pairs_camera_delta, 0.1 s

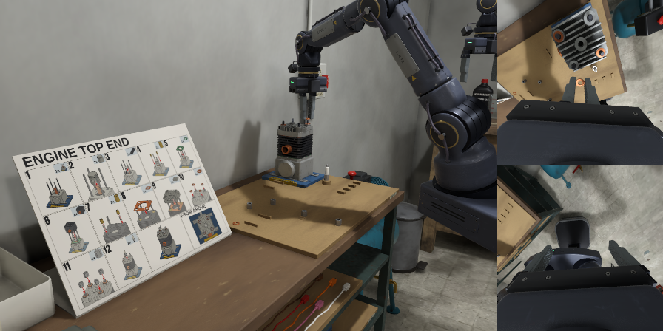R 726 -276 1309, 0 96 27, 96 -8 28, 110. L 187 -161 1330, 0 96 27, 92 -11 38, 16. Base. Camera 1298, 0 -96 -27

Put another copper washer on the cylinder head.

R: position x=+0 y=+0 z=+0 | L: position x=-21 y=+0 z=+15 rotation rx=+0.2 ry=-0.1 rz=+0.3 grip=-3 | base forward=+0 left=+0 turn_left=+0.0
